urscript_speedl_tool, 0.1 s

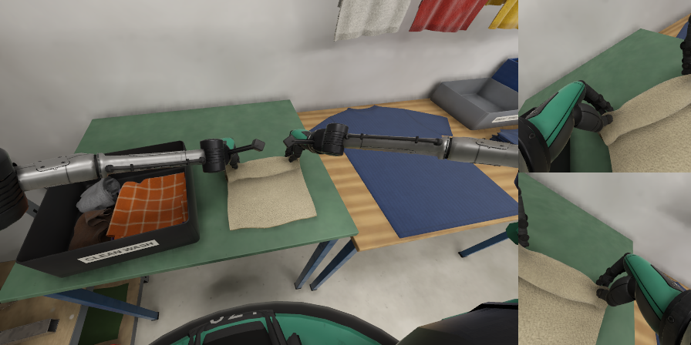R 106 494 486, -20 97 11, -18 -14 97, 4, tips 14 32 125, 24 48 125, 6 53 125, -11 43 56, -22 42 51. L -76 494 451, 14 97 17, 20 14 -97, 1, tips 15 -35 125, 24 -50 126, 5 -52 126, -11 -43 56, -22 -42 51. Base. Head -11 49. Camera 1411, 0 77 64, 100 -1 0

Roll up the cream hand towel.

speedl(in_tool([-0.011, 0.046, 0.009, 0.00, 0.00, 0.00]), a=5) # right
rq_move(255) # right
set_thumb([0.000, 0.000, 0.000]) # right
set_index([0.000, 0.000, 0.000]) # right
set_middle([0.000, 0.000, 0.000]) # right
set_ring([0.000, 0.000, 0.000]) # right
set_little([0.000, 0.000, 0.000]) # right
speedl(in_tool([0.001, -0.047, 0.009, 0.00, 0.00, 0.00]), a=5) # left
rq_move(255) # left
set_thumb([0.000, 0.000, 0.000]) # left
set_index([0.000, 0.000, 0.000]) # left
set_middle([0.000, 0.000, 0.000]) # left
set_ring([0.000, 0.000, 0.000]) # left
set_little([0.000, 0.000, 0.000]) # left
set_base([0.000, 0.000, 0.00])
set_head([0.00, 0.00])
